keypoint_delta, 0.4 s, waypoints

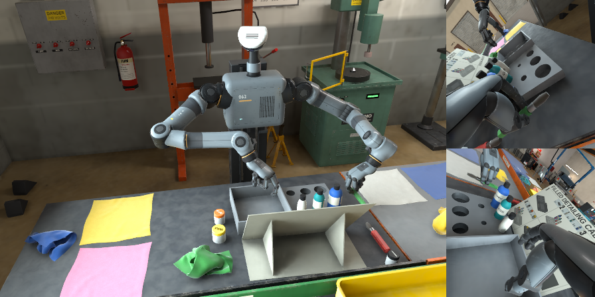R 141 810 1070, 0 100 -1, 79 -1 -61, 74, tips 16 2 123, 28 92 125, 6 93 125, -13 40 67. L 535 877 1129, 0 100 -5, 97 1 25, 10, tips 16 -31 124, 24 -57 126, 6 -58 124, -13 -41 57. Base. Camera 1782, -2 50 87, 100 4 0

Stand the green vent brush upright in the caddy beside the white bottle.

R501500499496500503503500497t500500500i500500500m500500500r500500500 L512471491457499531479497529t503479493i499514495m500509496r500499500
